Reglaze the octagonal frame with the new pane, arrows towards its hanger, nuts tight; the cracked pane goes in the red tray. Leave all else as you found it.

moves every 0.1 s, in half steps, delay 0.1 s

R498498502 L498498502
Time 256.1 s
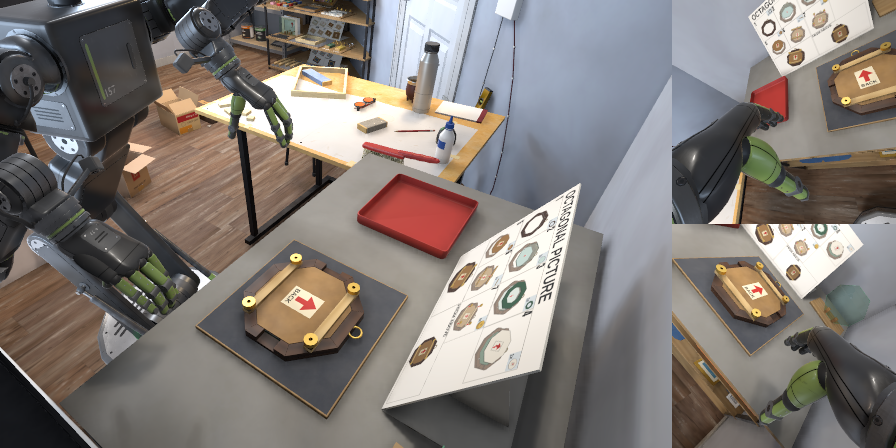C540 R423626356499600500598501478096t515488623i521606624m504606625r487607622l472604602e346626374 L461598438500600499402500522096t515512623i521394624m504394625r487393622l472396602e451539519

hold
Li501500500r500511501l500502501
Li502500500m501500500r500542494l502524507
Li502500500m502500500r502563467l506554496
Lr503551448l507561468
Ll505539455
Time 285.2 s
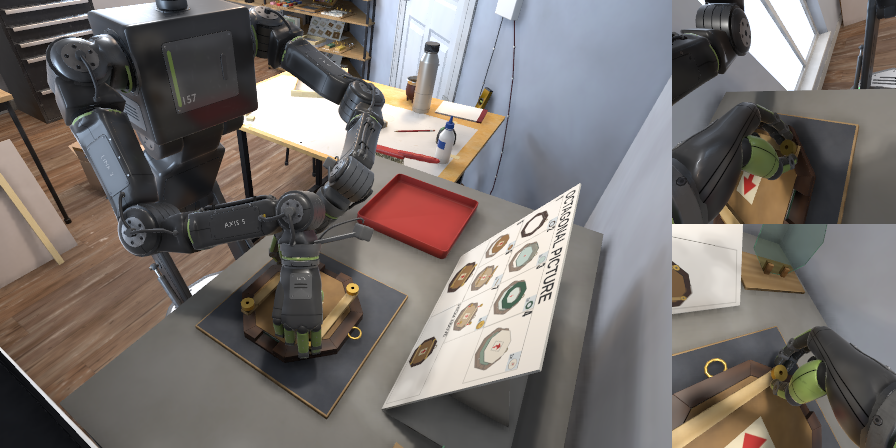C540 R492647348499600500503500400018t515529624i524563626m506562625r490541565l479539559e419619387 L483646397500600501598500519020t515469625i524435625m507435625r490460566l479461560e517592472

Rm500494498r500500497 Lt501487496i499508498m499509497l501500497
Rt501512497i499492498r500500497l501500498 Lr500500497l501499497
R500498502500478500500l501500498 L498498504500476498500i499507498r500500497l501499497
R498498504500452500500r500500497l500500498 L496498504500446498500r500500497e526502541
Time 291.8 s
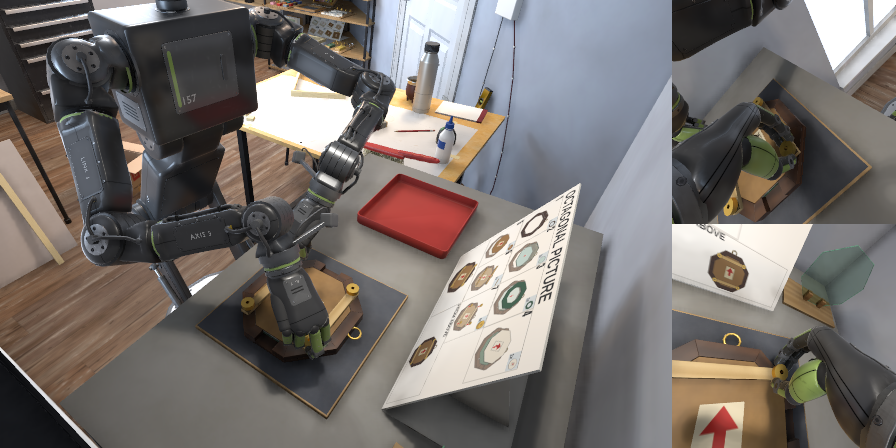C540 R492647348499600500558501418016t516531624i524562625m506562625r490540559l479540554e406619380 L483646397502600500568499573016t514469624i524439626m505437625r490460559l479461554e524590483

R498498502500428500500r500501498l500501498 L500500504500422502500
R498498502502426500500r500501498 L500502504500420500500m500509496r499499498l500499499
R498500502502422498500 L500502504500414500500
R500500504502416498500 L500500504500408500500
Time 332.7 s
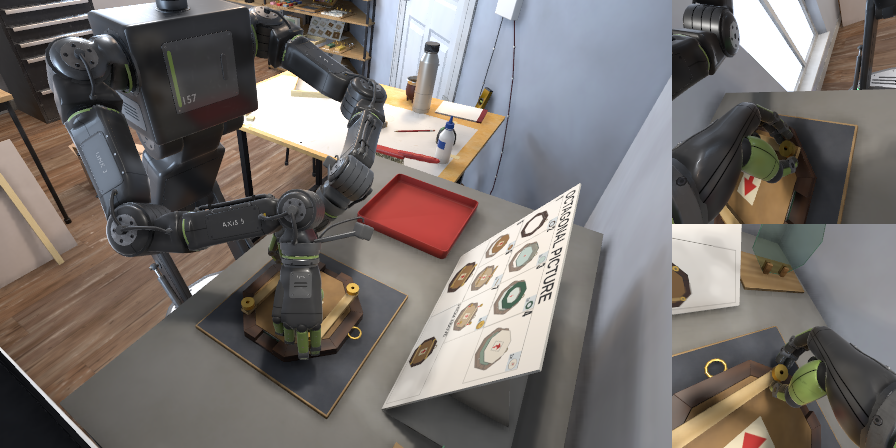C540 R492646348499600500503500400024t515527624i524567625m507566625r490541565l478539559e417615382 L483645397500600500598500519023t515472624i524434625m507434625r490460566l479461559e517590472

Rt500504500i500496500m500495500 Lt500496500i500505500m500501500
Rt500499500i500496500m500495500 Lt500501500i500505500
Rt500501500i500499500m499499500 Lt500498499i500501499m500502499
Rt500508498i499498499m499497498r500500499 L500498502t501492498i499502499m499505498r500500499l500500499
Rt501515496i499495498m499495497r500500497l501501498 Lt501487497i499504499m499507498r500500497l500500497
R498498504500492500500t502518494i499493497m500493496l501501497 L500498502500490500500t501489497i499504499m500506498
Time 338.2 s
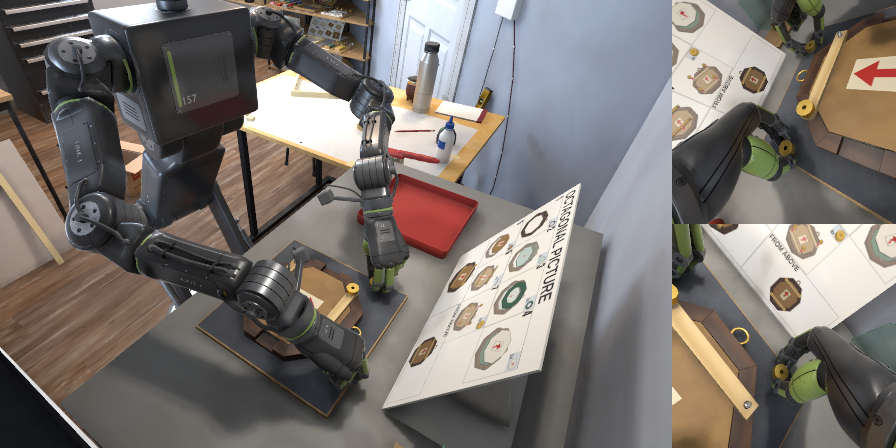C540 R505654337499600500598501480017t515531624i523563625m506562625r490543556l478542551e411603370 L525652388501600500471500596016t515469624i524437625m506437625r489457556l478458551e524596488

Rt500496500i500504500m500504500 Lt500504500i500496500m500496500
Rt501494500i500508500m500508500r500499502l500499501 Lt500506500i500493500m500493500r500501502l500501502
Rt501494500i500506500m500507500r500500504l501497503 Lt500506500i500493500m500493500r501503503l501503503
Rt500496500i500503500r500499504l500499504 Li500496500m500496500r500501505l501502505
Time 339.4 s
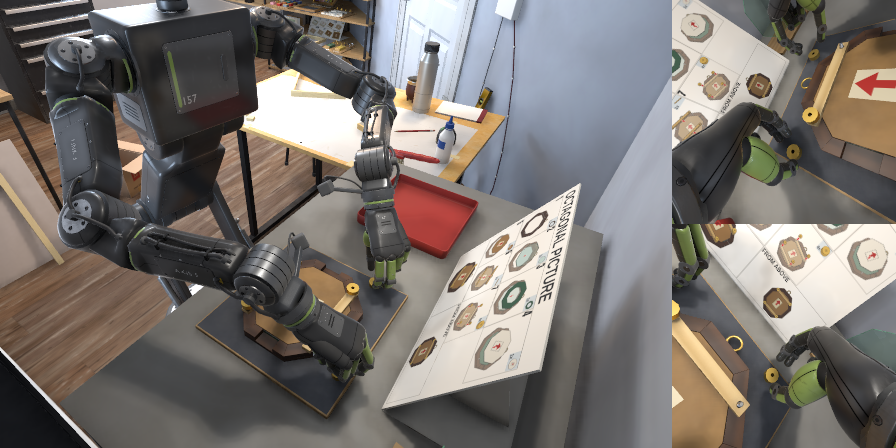C540 R504645338499600500598501478033t515523624i524571625m506571625r490540565l479539559e409600367 L525645388501600500473500596033t515477624i524429625m506429625r490459565l478461558e525593488

R413470565500538500500 L474460483500558500500
R402482570502544502500 L468478476500570500500
R398488573502548502500 L469484474500576500500
R398488573500548500500e431510503 L471486475500576500500
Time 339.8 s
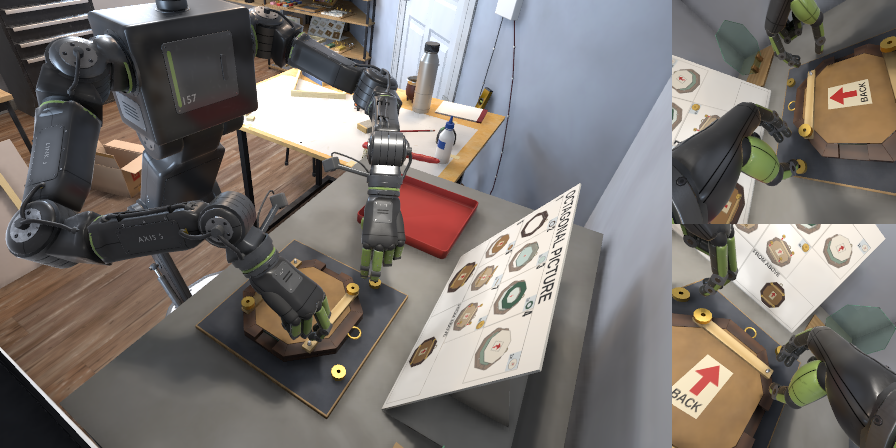C540 R486638351499600500588500453033t515523624i524571625m506571625r490540566l479539559e390604365 L520637384500600501512499599033t515477624i524429625m506429625r490460566l479461560e525588483

R402490572500544502500 L470492479500572500500
R415498563502538502500 L474502483498560500500
R441518544502528502500 L485518492498538500500
R469532523502514502500 L494526499500518498500
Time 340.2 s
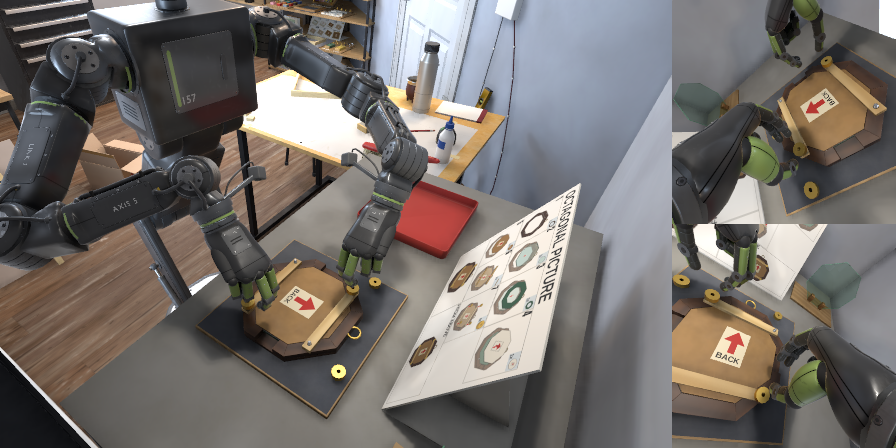C540 R466636365500600500568500427033t515523624i524571625m506571625r490540566l479539559e377607366 L513636379500600501560499580033t515477624i524429625m506429625r490460566l479461560e517587470

R489524513 L500518502
L500506502
R500498504500500502500
hold
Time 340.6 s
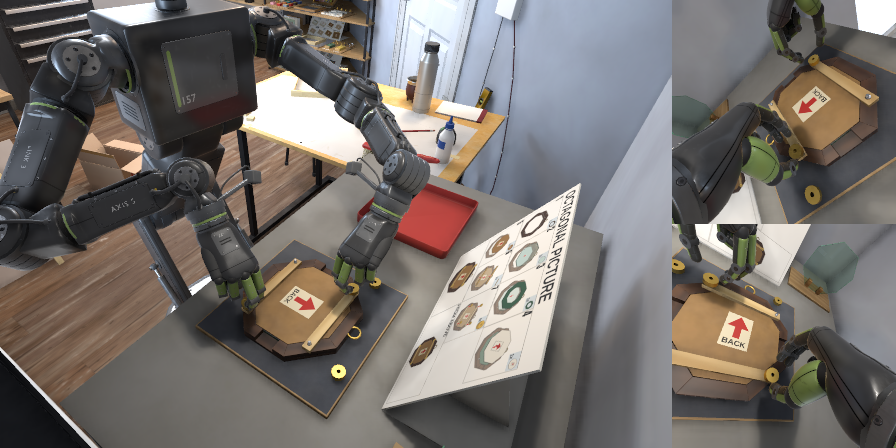C540 R462640368500600501564501423033t515523624i524571625m506571625r490540566l479539559e374609368 L513639378501600501566499575033t515477624i524429625m506429625r490460566l479461560e514588467

hold
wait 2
R502498502
R502498500
hold
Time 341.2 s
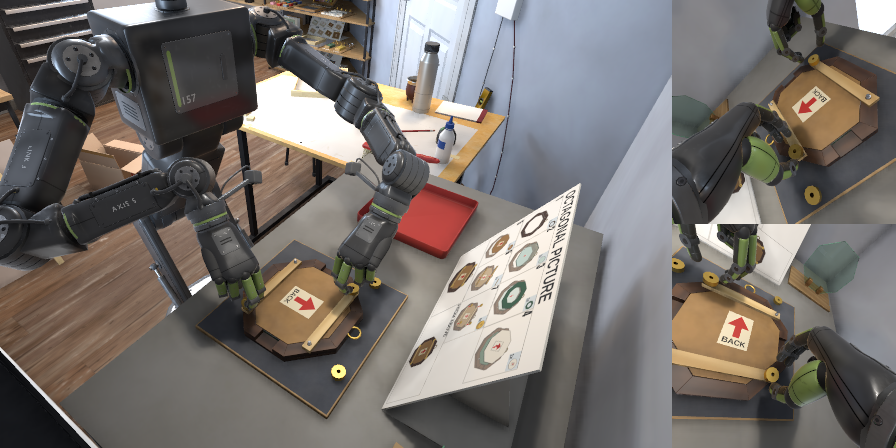C540 R462640368499600501564501423033t515523624i524571625m506571625r490540566l479539559e374609368 L513640378501600501566499575033t515477624i524429625m506429625r490460566l479461560e514588467

R500498502
hold
hold
R500516504 L500516504
R500540504 L500540504
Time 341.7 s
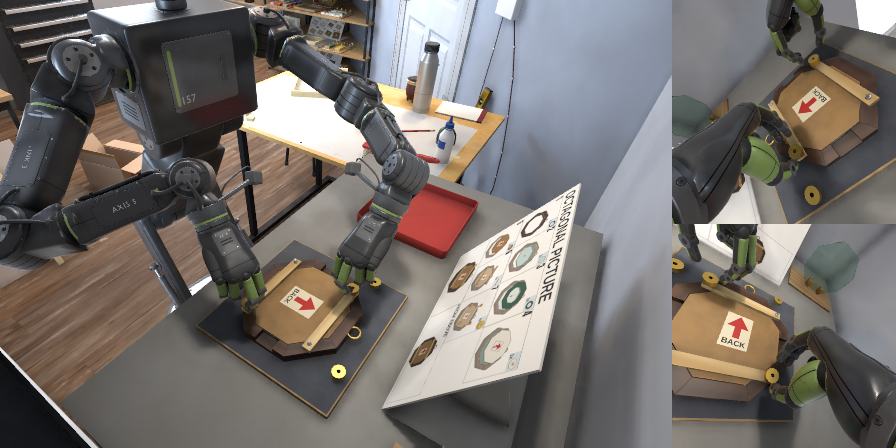C540 R462640368499600501564501423033t515523624i524571625m506571625r490540566l479539559e374609368 L513640378501600501566499575033t515477624i524429625m506429625r490460566l479461560e514588467

R498540504 L498538504500502502500
L498514502
hold
L500498504
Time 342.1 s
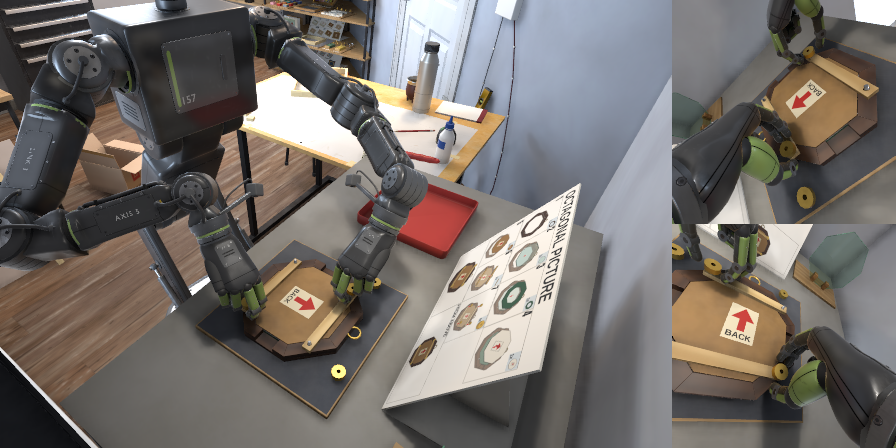C540 R462647368499600501564501423033t515523624i524571625m506571625r490540566l479539559e373611369 L512646378500600501567499575033t515477624i524429625m506429625r490460566l479461560e512591466

hold
hold
Rt500505500i500495500m500495500 Lt500496500i500504500m500505500
hold
Rt500505500i500495500m500495500 Li500504500m500505500
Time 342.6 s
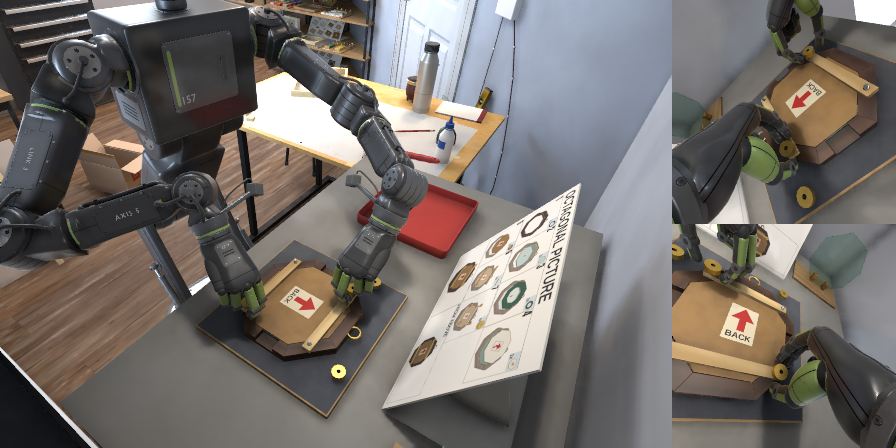C540 R462647368499600501564501423028t515525624i524568626m506568625r490540566l479539559e373611369 L513646378500600501567499575029t515476624i524431625m506431625r490460566l479461560e512591466

Rt500504500i500495500m500495500 Lt500497500i500504500m500505500
Rt500504500i500495500m500495500 Lt500497500i500504500m500505500
Rt500504500i500499500m500495500 Li500504500m500505500
Rt500502499i500498499m500498499 Lt500497500i500505500m500503500
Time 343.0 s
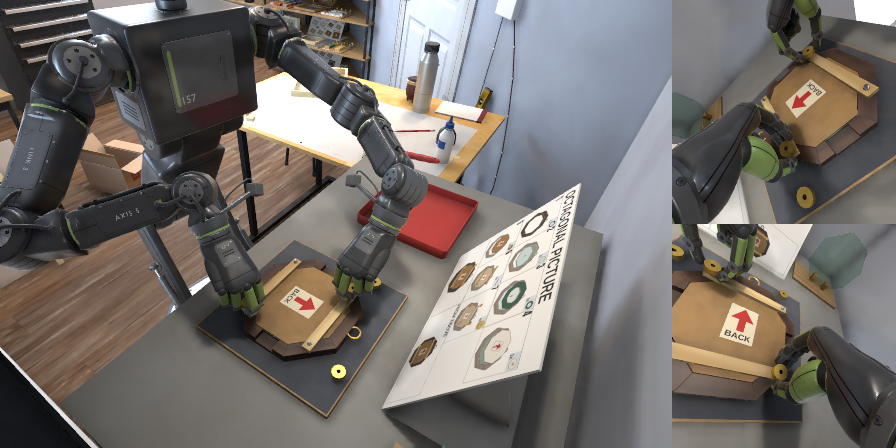C540 R462647368499600501564501423020t515529624i524564626m506564626r490540566l479539559e373611369 L513646378500600501567499575021t515472624i524435625m506437626r490460566l479461560e512591466

Rt501513496i499493498m500494497r500501498l500500499 Lt500501500i500505500m500500499
Rt502520493i498488496m499491495r500500497l500500497 Lt501493498i499503499m500504498l500500499
Ri498489497r500500497l501500497 Lt502482495i498507497m500509496r500500497l500500498
Ri498489496m499490496r500500497 Lt502480494i498508497m500510496l501500497
Rt501519494r500500497l501501498 Li499509497m500510496r500500497
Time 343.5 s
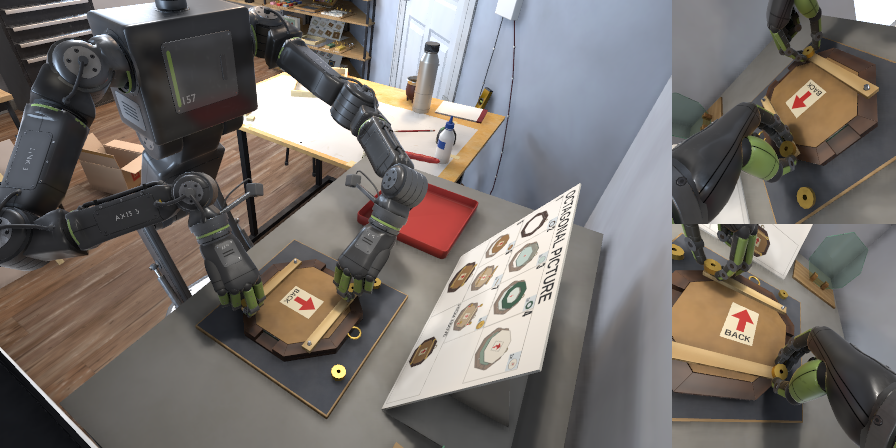C540 R462647368499600501564501423016t515532624i524563625m506562624r490540563l479539556e373611369 L513646378500600501567499575017t515470624i523438625m506439625r490460564l479461558e512591466

Rt501520493i498488496r500500497l500500498 Lr500500497l501499497
Rr500500497l500500498 Lt502481494i499510497r500500497
Rt502521492r500500497l500500498 Lm499510496r500500497l500500498
Rt502522492l500501498 Lt503480494m499511496r500500497l500500498
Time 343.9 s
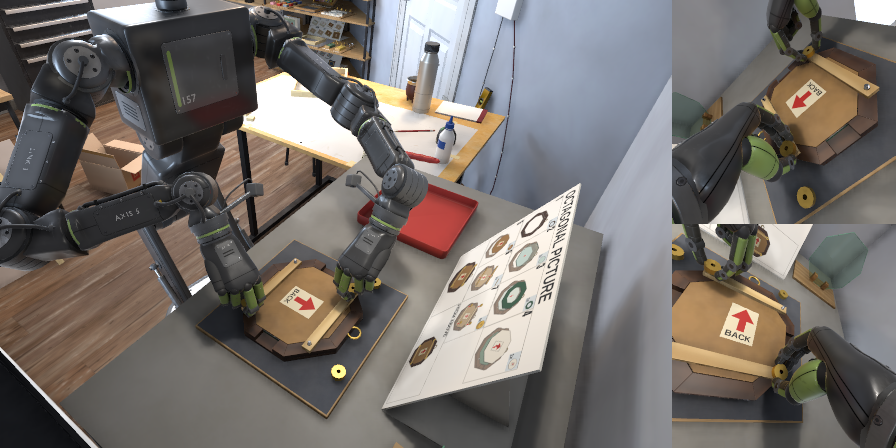C540 R462647368499600501564501423015t515531624i524562625m505561625r490540560l479540554e373611369 L513646378500600501567499575016t515470624i524438625m507439625r490460561l479460555e512591466

Ri498488496r500501498l500501498 Ll500500498
Rt502522492i498487496m500490496 Lt503480493r500499497l500499498
Rt502523492r500501499l500501499 L500496504500498500500l500499498
R502498502500480500500t502524491r500501499l500501499 L500498504500480498500i498510496
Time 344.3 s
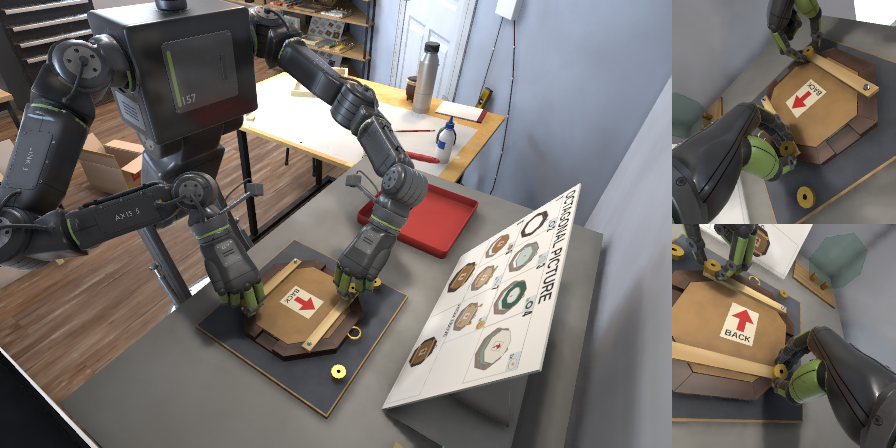C540 R462647368499600501564501423015t515532624i524562625m505561625r490541558l478541552e373611369 L513646378500600501567499575016t515470624i524438625m506439625r490459558l479460552e512591466

R502498502500452500500i498486495 L500498504500454498500e529506545
R500498504500432498500t502526490m500489495r499501499 L499498506500434500500r499499499l500499499
R500498504500422498500i497486495r499501499e460448480 L499498506500428500500t503478492i498511496m500511495
R502498504500420500500e473430471 L500498504498426500500t504475491i497513496m500513494r500498499e519504532
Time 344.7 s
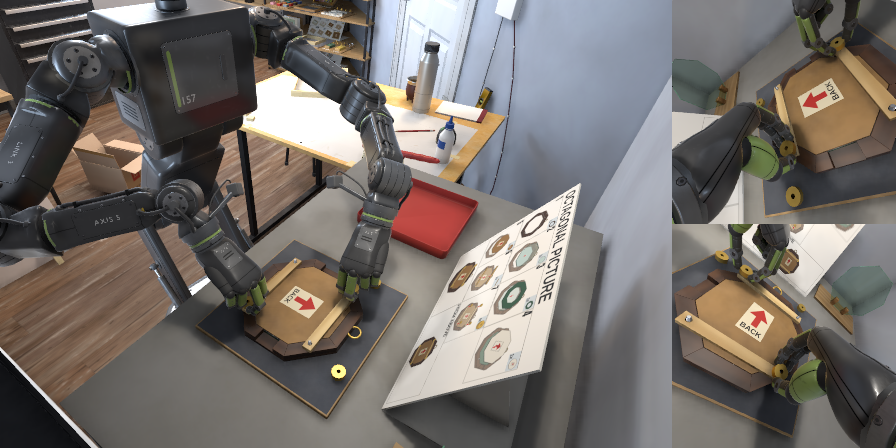C540 R462647368499600500587501451015t515532624i525562625m505561625r490542557l478542551e367606367 L513646378501600501536498593016t515469624i524438625m506439625r490459556l478459551e518592473

R502498502500422500500r500501499e490422467 L500498504498426500500t504474490
R500498502502422498500e501426470 L498498504498426502500r500499500
R500498502502424498500e512450479 L498498502500426500500i498514495
R500498502500422500500 L498498502500426500500
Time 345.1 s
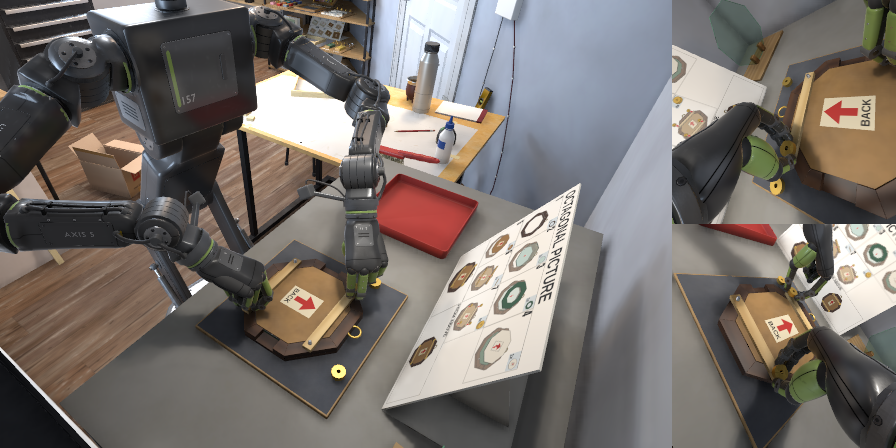C540 R462647368499600501600501507015t515532624i524562625m505561625r490542556l478542551e363591361 L513646378500600500482500598016t515469624i523438625m507439625r490457556l478458551e521592478

R500498502500418500500 L498498502500424500500
R502498504500418500500 L498498502500422500500
R502498504500406500500 L498498502500412500500
R502498504500390500500 L500498500500398500500e439506427
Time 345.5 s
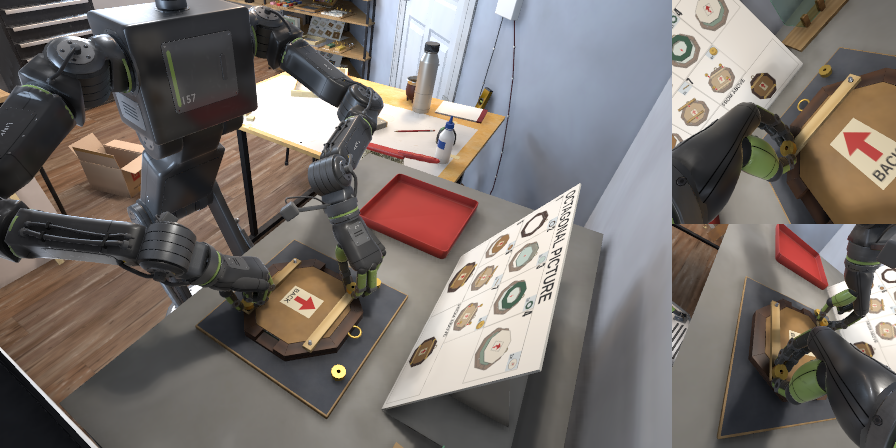C540 R462647368499600500579501562015t515532624i524562625m505561625r490543556l478542551e370589359 L513646378500600500432500573016t515469624i524438625m507439625r490457556l478458551e516595473

R502498504500380500500 L498498500502388500500e427486412
R502498504500380502500 L498498502502386500500e422458403
R500498504500398502500 L498498502502404498500e422454417
R500498504500424502500 L498496502502430498500
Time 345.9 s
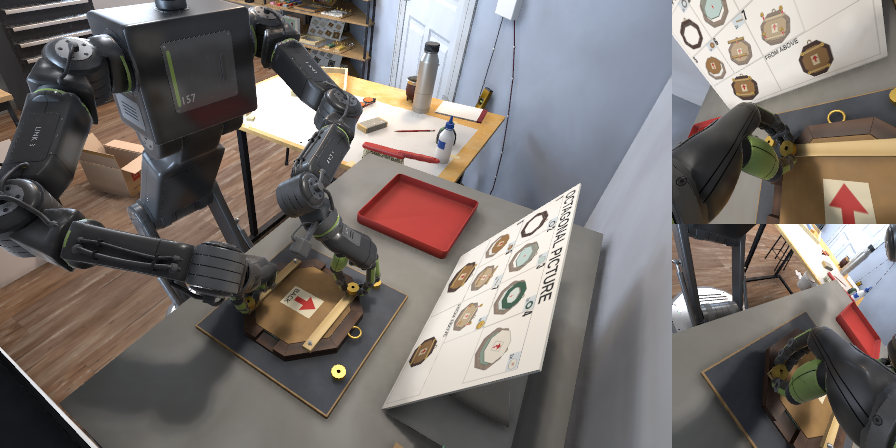C540 R463647368500600500506500600015t515532624i524562625m505561625r490543556l478542551e391591359 L513646378500600500400500503016t515469624i524439625m507439625r490457556l478458551e503592457

R499498506500456502500 L498496504500460500500
R499498506500482502500 L498498504500484500500e480486484
hold
hold
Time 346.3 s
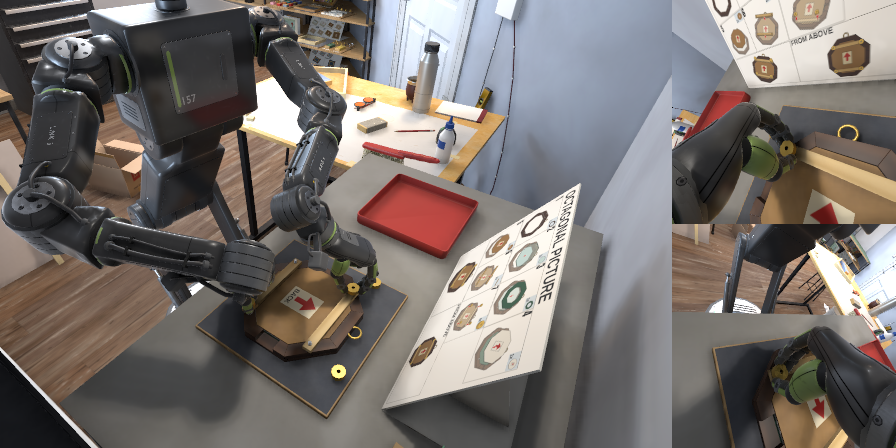C540 R463647368500600500479500598015t515532624i524562625m505561625r490543556l478542551e400590361 L513646378501600500402501478016t515469624i524439625m507439625r490457556l478458551e494588449

Rt502524491i498487495m500490496 L500496504t504476491i498512496m498512495
R498498504t501511497i499494498m500496498 Lt502489497i499505498m499506498
Rt500499500i500501500m500501500 Lt500501500i500499500m501500500
Rt500497500i500503500m500503500 L500496504500502500500t500503500i500498500m501497500
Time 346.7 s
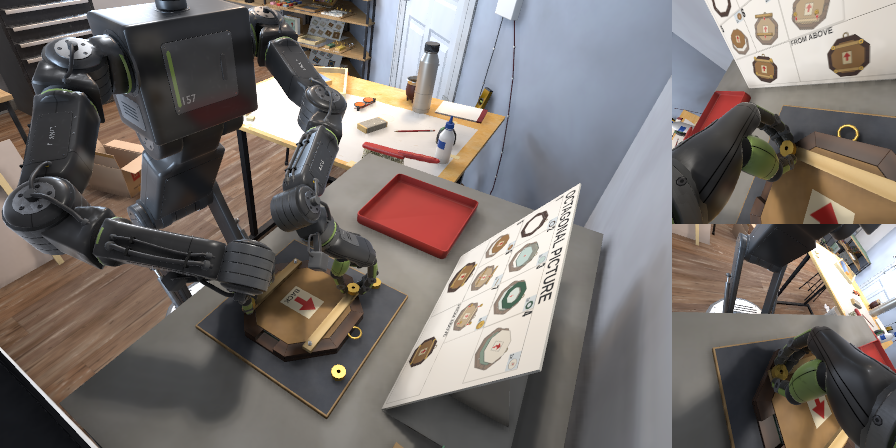C540 R463647368500600500479500598016t515531624i524562625m505562625r490543556l478542551e400590361 L513646378501600500402501478017t515470624i524438625m506439625r490457556l478458551e494587449

R500496502500510502500t500496500i500505500m500504500 L500496504500510500500t500504500i500496500m501496500
R500496502500524500500t500492500i500509500m500510500r500498502l500499501 L500496502500522500500t500508500i500491500m500489500r500502502l500501501
R500496502498558500500m501509500r500498506l501498505e451502491 L500496502500554500500t500506500m499490499r500503504l501502505
R498496502498592500500i500504500m501505500r500500505l500499504 L500494504500586500500i500495500m499494499r500502506l500502504
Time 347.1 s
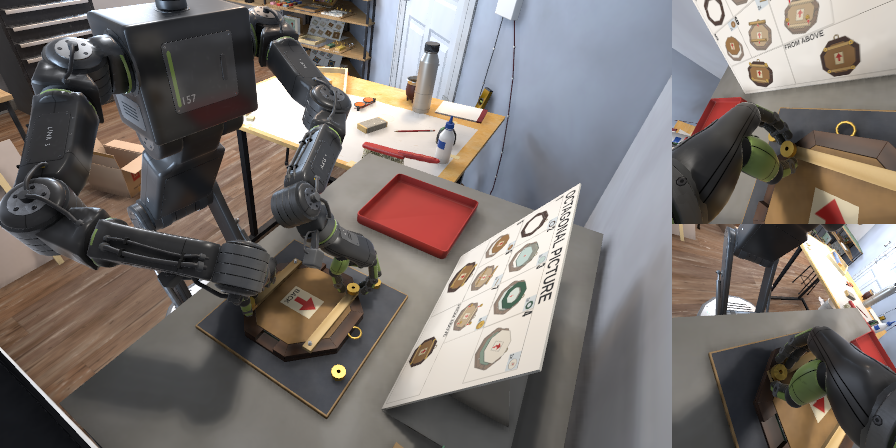C540 R463647368499600500492500600030t515525624i524570625m505569625r490541557l478541552e399591360 L513645378501600500400501491030t515476624i524431625m507431626r490459557l478459551e496588451

R498494502500610500500r500500503l501498504 L499494506500602500500m499499500l500500504
R498494504500614500500r500500502l501498503e398494495 L499496506500606500500l500501504
R500496504500608498500r500500502l501499503 L500498504500602502500r500500502l501501504
R500496502500600498500r500500502 L502496504500596502500r500500502e548488557
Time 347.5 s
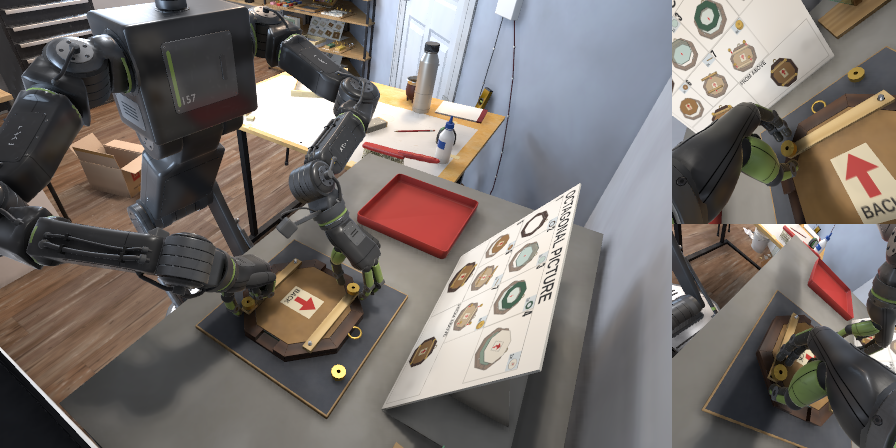C540 R462646368498600500565502576036t515521624i524572625m506572625r490541562l479538557e379591359 L513645378501600501420501561036t515478624i524428625m506428625r490460562l478461557e513588465

R500496502500592498500r500500502 L502498502498586502500r500500502
R500498504500586498500r500500502l500500501 L502498502498580502500r500500502l500500501e527480533
R499498506500580498500r500500502l500500501e471514511 L502498504500576502500r500500502
R500498504500578498500l500500501e482546520 L502496502500574500500
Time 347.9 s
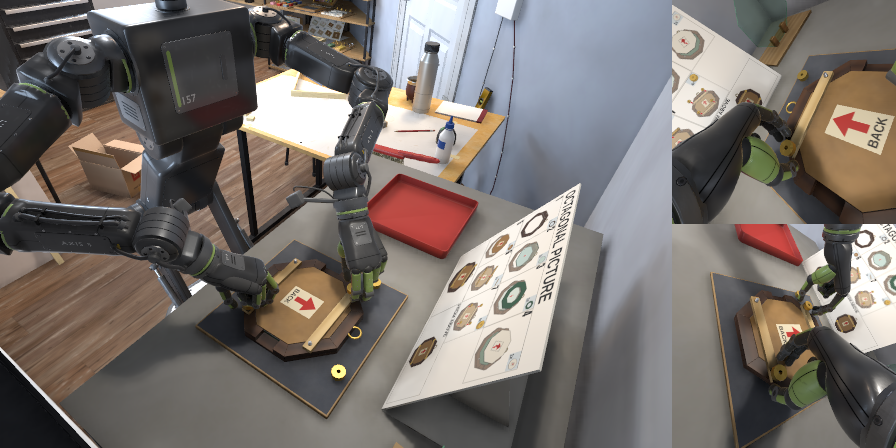C540 R462646368499600500596501527036t515521624i524572625m506572625r490541564l479539558e366588359 L513645378501600501464499593036t515479624i524428625m506428625r490460565l479461559e521585475

R502498504500578500500r500499501e495570528 L502496502498572500500
R502496502498576500500e511578531 L502496500498568502500
R500498502498576500500 L502498502500570502500
R500502502500578500500e536558524 L500500502500574500500
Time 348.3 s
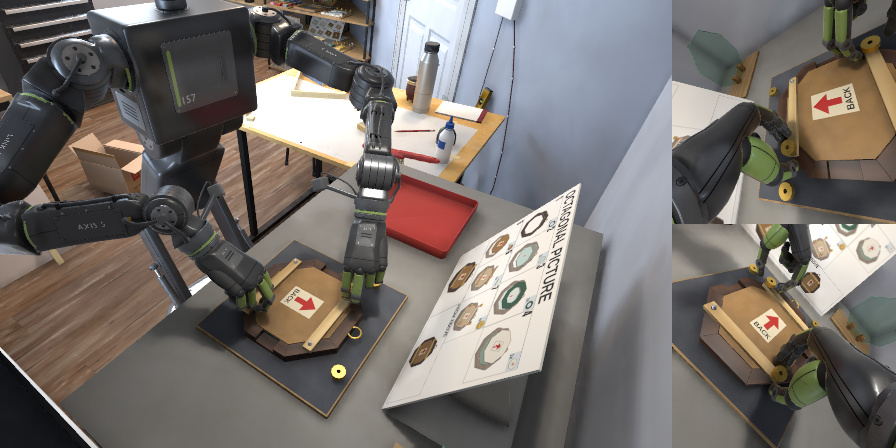C540 R463646368500600500593500464036t515521624i524572625m506572625r490540566l479539559e364600365 L513645378501600501523499597036t515479624i524428625m506428625r490460566l478461560e522584476

R500502502500580502500 L500502502498576500500
R500502502500566502500 L498502502498562500500
R500500502498534502500 L498500504498532500500
hold
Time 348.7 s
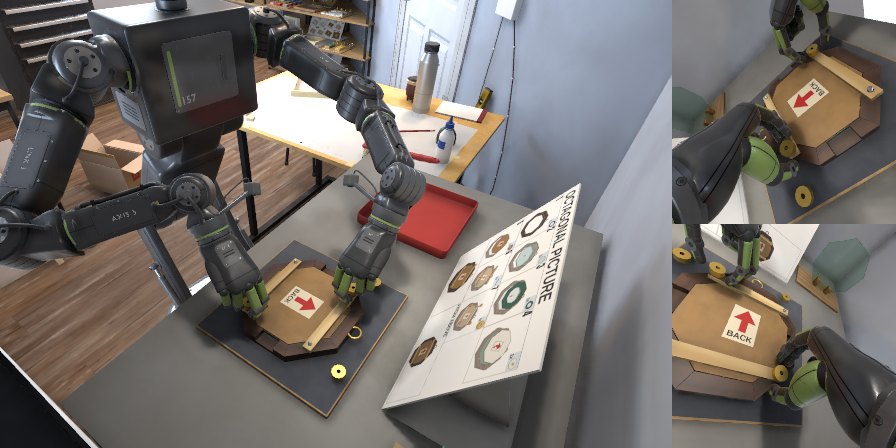C540 R463647368500600501565501424036t515521624i524572625m506572625r490540566l479539559e372611369 L513646378500600501565499576036t515479624i524428625m506428625r490460566l478461560e515588467

hold
L500496504500500500500
R500498502500500500500
hold
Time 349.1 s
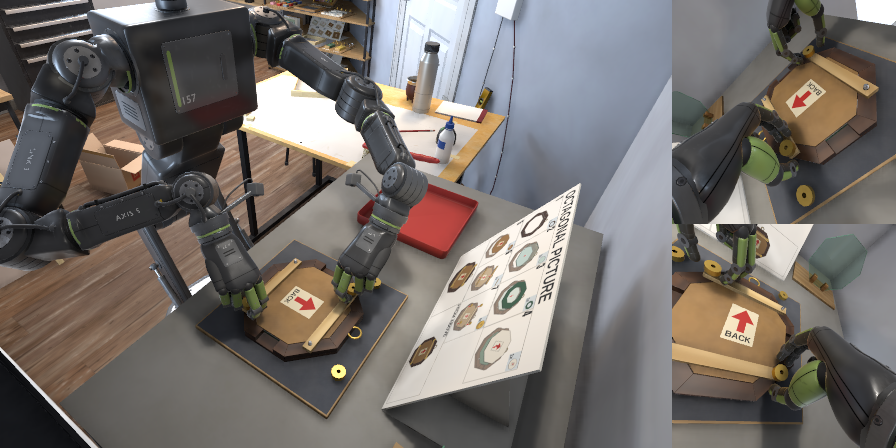C540 R463647368499600500564500423036t515521624i524572625m506572625r490540566l479539559e373611370 L513646378500600500566500575036t515479624i524428625m506428625r490460566l478461560e514588466

R500498502t500505500i500495500m500496500 Lt500496500i500505500m500505500
hold
Ri500495500m500496500 Lt500496500i500505500m500505500
Rt500504500i500495500m500496500 L500498504t500497500i500505500m500505500
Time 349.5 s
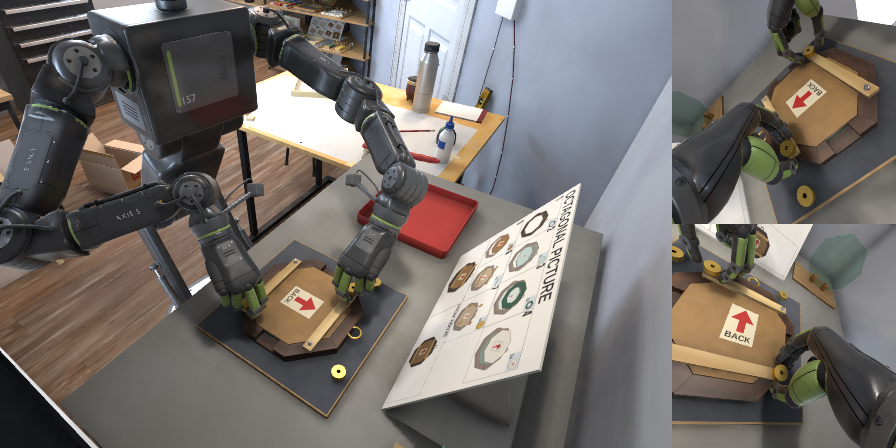C540 R463647368500600500564501423028t515525624i524568625m506568625r490540566l479539559e373611370 L513646378500600501566499575028t515475624i524432625m506432625r490460566l478461560e514587466

Rt500504500i500495500m500496500 Lt500497500i500505500m500505500
Rt500504500i500495500m500496500 Lt500497500i500505500m500505500
Rt500504500i500495500m500496500 Lt500497501i499500500m500505500
Rt500499500i499499500m500496501 Lt500497501m500500499
